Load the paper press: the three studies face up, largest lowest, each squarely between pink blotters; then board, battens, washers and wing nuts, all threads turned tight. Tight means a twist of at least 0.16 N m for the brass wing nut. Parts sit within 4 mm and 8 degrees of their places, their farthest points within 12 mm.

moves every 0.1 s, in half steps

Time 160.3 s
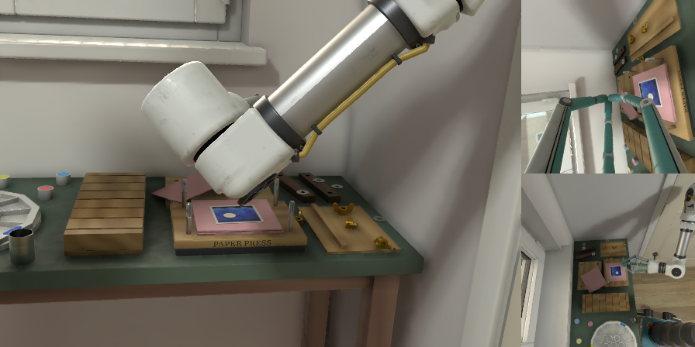C517 R498552457513531594450584479000t500493699i506503700m495503700e552468382

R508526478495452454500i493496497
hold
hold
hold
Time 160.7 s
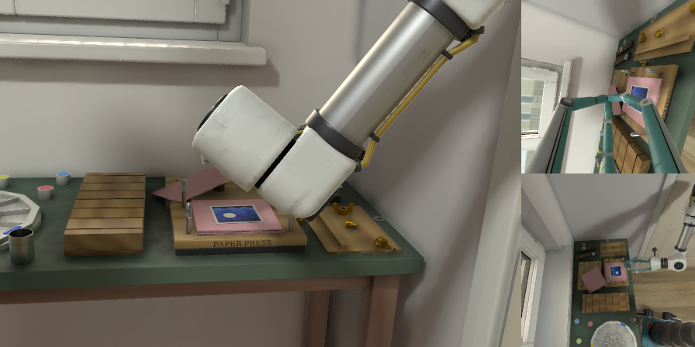C517 R498556454499532595473591469000t500494700i505502700m496503700e554464378

R498498500
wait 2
R496496500500502500500t500491502i506504501m494503501
R494494500500504502500t500463506i537522505m462522505
R488494503500508506500t500439503i563537501m435537501
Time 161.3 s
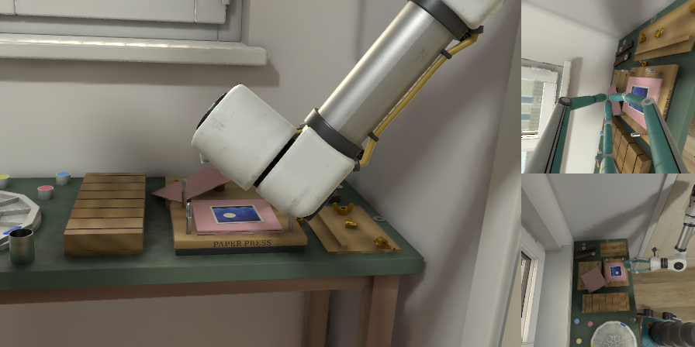C517 R498556454500532595473591469021t500482703i515508702m487508702e554464378

R484496505499514510500t500434497i559534498m442533498
R481500507499518512500t500456494i536521494m463521494
R479500507499520512500m486508496
R479500507499520512500
